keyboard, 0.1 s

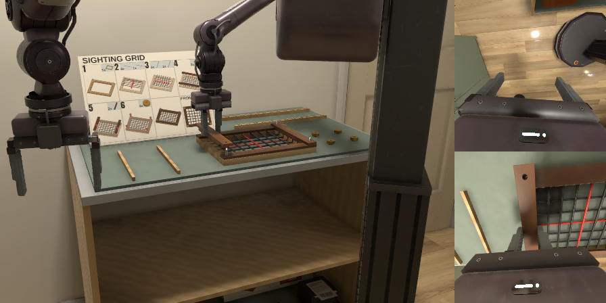R -48 390 1323, 0 100 0, 92 0 39, 29. L -282 301 713, 0 100 0, 98 0 21, 110. Base. Camera 463, 0 32 95, 100 0 0

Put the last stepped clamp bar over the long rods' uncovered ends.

R> f2 x29
